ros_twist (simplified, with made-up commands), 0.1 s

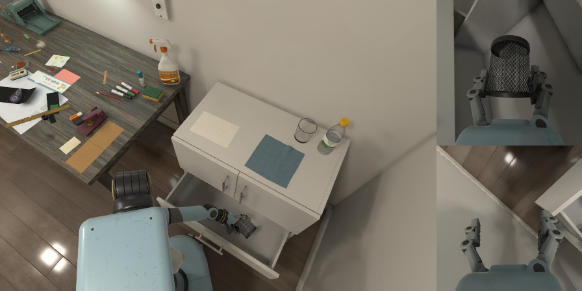R 492 -241 591, -13 0 -99, 0 100 0, 104. L 450 185 413, 72 -31 -62, -69 -34 -63, 77. Camera 251 -71 1746, 12 50 -86, 97 -23 0

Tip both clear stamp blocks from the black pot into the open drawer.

right_twist: {linear: {x: 0.000, y: 0.000, z: 0.000}, angular: {x: 0.00, y: 0.00, z: 0.00}}
right_gripper: {position: 0.104}
left_twist: {linear: {x: -0.025, y: 0.025, z: -0.022}, angular: {x: -0.67, y: 0.12, z: 0.24}}
left_gripper: {position: 0.066}
